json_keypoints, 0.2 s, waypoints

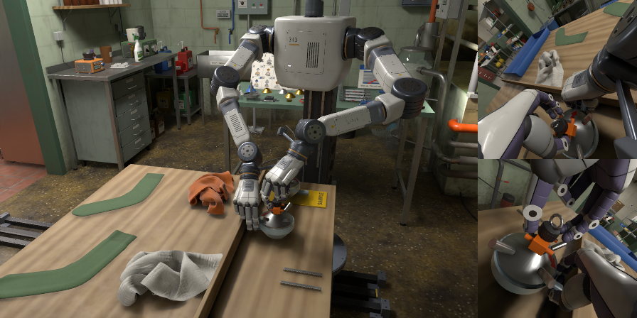R 677 73 23, 14 11 -98, 91 37 18, 13, tips 15 32 125, 23 60 125, 7 60 125, -11 43 56, -22 42 51. L 651 138 117, -1 0 -100, -91 42 1, 39, tips 15 -20 124, 24 -74 125, 6 -74 125, -10 -41 61, -22 -39 55. Base. Camera 1494 517 662, -78 -47 -41, -51 86 -2
{"right": {"points": [660.0, 59.8, 141.2, 662.1, 67.3, 20.3, 692.2, 79.6, 26.1], "thumb": [15.4, 32.0, 124.5], "index": [23.4, 59.9, 125.4], "middle": [6.8, 60.0, 124.7], "ring": [-10.6, 42.6, 56.1], "little": [-21.9, 41.6, 51.2]}, "left": {"points": [652.3, 138.1, 236.6, 624.2, 150.9, 116.9, 678.0, 125.7, 116.3], "thumb": [15.3, -19.6, 124.0], "index": [23.8, -73.9, 125.0], "middle": [6.0, -74.0, 125.1], "ring": [-10.2, -40.7, 61.0], "little": [-22.0, -39.2, 55.2]}, "base": [0.0, 0.0, 0.000]}

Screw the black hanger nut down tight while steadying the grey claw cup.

{"right": {"points": [659.8, 60.0, 140.8, 667.7, 69.9, 21.1, 686.1, 77.3, 24.6], "thumb": [16.0, 48.9, 119.4], "index": [22.1, 50.7, 122.0], "middle": [6.4, 54.7, 122.5], "ring": [-10.8, 42.9, 55.8], "little": [-21.2, 41.0, 51.7]}, "left": {"points": [652.9, 139.2, 236.4, 622.5, 139.9, 116.4, 682.9, 138.2, 116.3], "thumb": [15.4, -19.3, 124.0], "index": [23.8, -74.1, 124.9], "middle": [6.0, -74.7, 125.1], "ring": [-10.3, -40.2, 65.2], "little": [-20.8, -38.7, 59.5]}, "base": [0.4, 0.0, 0.000]}
